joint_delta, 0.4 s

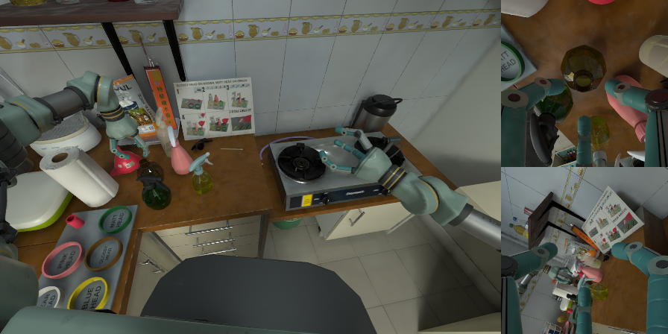R joints 36 67 -54 116 -121 -7 12, 541 -204 299, 71 71 0, -2 2 -100, 72, tips 0 -44 147, 38 22 147, -38 22 147. L joints 90 51 -100 60 -115 98 -7, 575 466 181, 0 0 -100, 97 24 0, 56, tips 0 36 146, 31 -17 147, -31 -18 147. Torso joints 500. Base. Head 5 49. Camera 104 6 672, 65 5 -75, 8 -100 0

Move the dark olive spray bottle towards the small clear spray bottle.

R500500500500500500500501t500500500i500500500m500500500 L438491516488509439525501t500500500i500500500m500500500 B500500500
